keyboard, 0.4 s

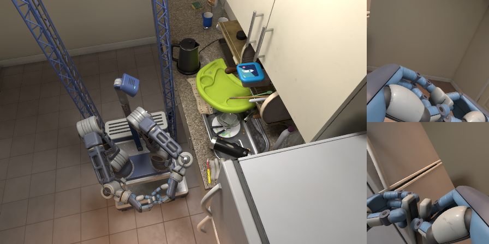R -150 1170 330, 97 11 23, 25 -14 -96, 0, tips 19 33 102, 15 45 104, 7 29 82, -8 32 90. L -140 1142 335, -88 33 -33, -33 5 94, 10, tips 18 -22 104, 18 -58 105, 5 -31 89, -8 -32 89. Camera 2238, -1 84 55, 100 1 0

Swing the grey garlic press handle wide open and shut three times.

R> middle 1 -9 -6 L> x10 thumb -1 -21 -7 index 0 12 -6
